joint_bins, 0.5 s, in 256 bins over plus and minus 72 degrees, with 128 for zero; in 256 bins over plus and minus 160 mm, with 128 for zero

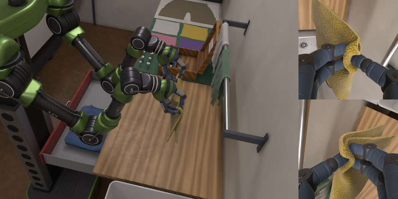R joints -6 44 117 14 -84 163, 704 -123 1406, 61 9 -79, -69 -43 -58, 0, tips 0 -7 142, 12 9 144, -12 6 146. L joints -19 45 117 -16 -90 -164, 677 56 1405, 54 -14 -83, 84 12 53, 1, tips 0 10 142, 12 -8 145, -12 -7 144. Torso joints 736. Base. Camera 665 -817 2128, -8 70 -71, 98 20 9

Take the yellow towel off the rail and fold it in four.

139 120 122 159 127 114 0 128 128 128 128 128 128 128 128 128 123 119 132 124 108 150 0 128 128 128 128 128 128 128 128 128 128 128 128 128
